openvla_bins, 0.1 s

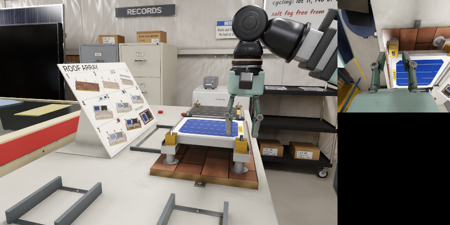R 169 40 542, 0 98 22, -96 -6 26, 44. Base. Camera 1157, 0 -98 -22

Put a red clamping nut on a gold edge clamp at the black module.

131 123 145 128 128 128 116 128 128 128
